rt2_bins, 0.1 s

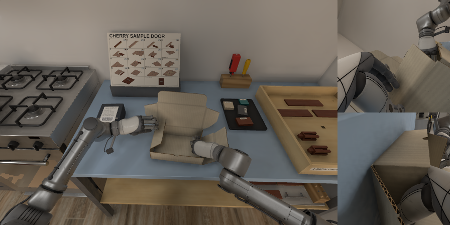R 593 -108 23, 82 -3 -57, 4 100 0, 0, tips 17 43 134, 25 57 135, 8 55 135, -11 54 131. L 604 115 95, 46 -65 -61, 5 70 -71, 32, tips 14 -26 134, 24 -72 134, 6 -76 135, -11 -76 131. Base. Camera 133 7 671, 71 5 -70, 7 -100 0

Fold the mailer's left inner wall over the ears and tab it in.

0 128 128 128 128 128 128 255 128 128 128 128 128 128 128 128 128 128 128 128 129 127 125 134 125 132 172 128 128 128 128 128 128 128 128 128 128 128 128 128 128 128
